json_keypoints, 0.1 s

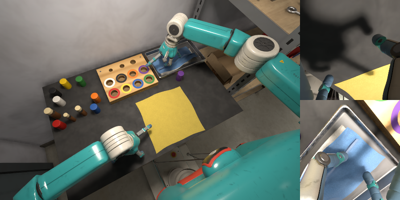R 614 -100 50, 1 13 -99, 100 1 1, 41, tips 0 -14 123, 101 0 103, 0 41 123, -96 0 108. L 311 201 31, 5 -17 -98, 95 30 -1, 89, tips 0 52 123, 101 0 103, 0 -51 124, -98 0 107. Base. Camera 224 190 642, 35 -20 -91, -43 -90 4
{"right": {"points": [612.7, -116.1, 168.8, 583.0, -100.8, 49.6, 644.1, -100.2, 50.1], "thumb": [0.0, -13.6, 123.2], "index": [101.5, 0.0, 103.2], "middle": [0.0, 40.9, 123.5], "ring": [-96.4, 0.0, 107.6]}, "left": {"points": [305.0, 221.1, 149.4, 362.8, 217.0, 30.9, 258.5, 184.0, 31.7], "thumb": [0.0, 51.6, 123.4], "index": [101.3, 0.0, 103.4], "middle": [0.0, -51.3, 123.6], "ring": [-97.6, 0.0, 106.8]}, "base": [0.0, 0.0, 0.000]}

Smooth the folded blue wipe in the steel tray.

{"right": {"points": [612.8, -114.9, 155.5, 583.1, -99.7, 36.2, 644.3, -99.0, 36.8], "thumb": [0.0, -13.8, 123.5], "index": [100.9, 0.0, 104.0], "middle": [0.0, 40.7, 123.5], "ring": [-97.3, 0.0, 106.9]}, "left": {"points": [304.9, 221.4, 149.3, 362.6, 217.3, 30.9, 258.5, 184.3, 31.7], "thumb": [0.0, 51.0, 123.5], "index": [101.5, 0.0, 103.3], "middle": [0.0, -50.6, 124.0], "ring": [-97.6, 0.0, 106.2]}}
